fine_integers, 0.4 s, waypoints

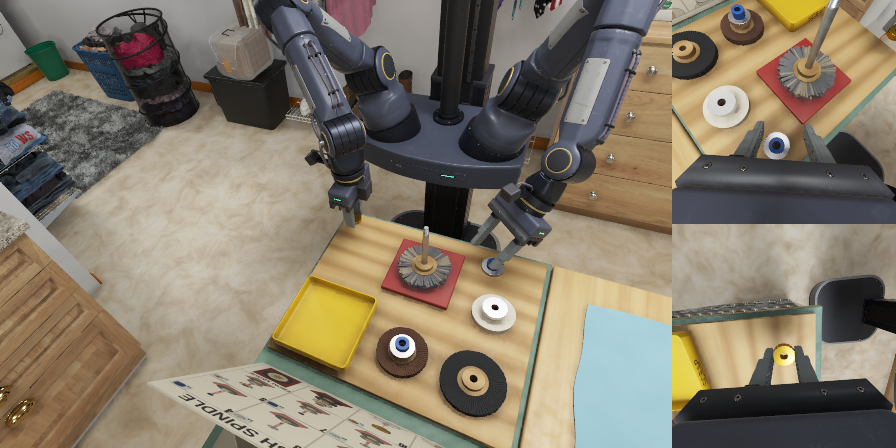R 458 -81 70, 0 0 -100, -100 0 0, 29. L 455 214 68, 40 -41 -82, -71 -70 0, 56. Base. Camera 1016 240 752, -56 -38 -74, -44 89 -12
45777,-8095,6992,22165,-22248,-35,2878,45532,21360,6835,25792,-10711,8084,5576,0,0,0

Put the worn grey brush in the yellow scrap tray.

45803,-8127,6998,22169,-22254,-42,91,48284,13514,10845,25787,-10720,8089,5523,-4,-7,-4
